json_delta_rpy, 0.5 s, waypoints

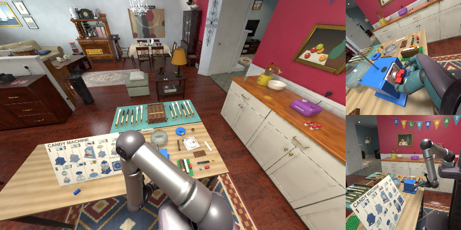R 365 155 78, 86 -8 -50, -11 -99 -2, 35, tips 16 12 125, 15 81 126, 6 43 74, -10 40 66, -21 39 60. Base. Camera 24 139 853, 73 -15 -66, -20 -98 0

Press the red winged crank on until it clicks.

{"arm": {"position": {"x": -17.0, "y": 3.0, "z": 15.8}, "rotation": {"roll": -1.2, "pitch": 0.3, "yaw": -0.5}, "thumb": {"thumb_x": 0.0, "thumb_y": 0.2, "thumb_z": 0.0}, "index": {"index_x": 0.0, "index_y": -0.1, "index_z": 0.0}, "middle": {"middle_x": 0.0, "middle_y": 0.0, "middle_z": -0.7}, "ring": {"ring_x": 0.0, "ring_y": 0.4, "ring_z": 0.2}, "little": {"little_x": 0.2, "little_y": 0.0, "little_z": 0.0}}, "base": {"forward": 0.0, "left": 0.2, "turn_left": 0.0}}
